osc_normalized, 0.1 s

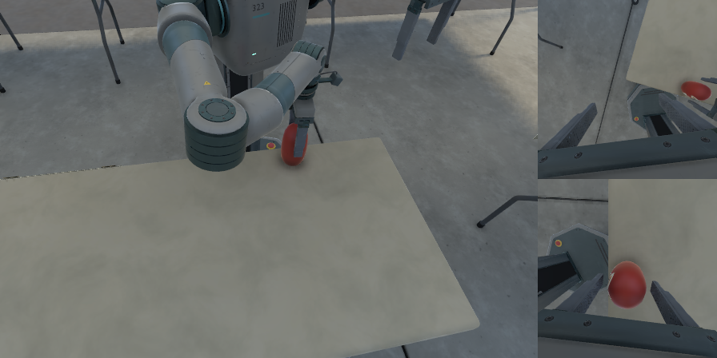R 353 -72 87, 1 0 -100, 86 -51 0, 98. L 432 228 326, 0 0 -100, 0 -100 0, 128. Base. Camera 841 -566 790, -47 39 -79, 59 81 5

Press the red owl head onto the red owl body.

[-0.004, -0.001, 0.120, 0.000, 0.000, 0.000, -0.53, 0.000, 0.000, 0.000, 0.000, 0.000, 0.000, -1.00, 0.000, 0.000, 0.000]
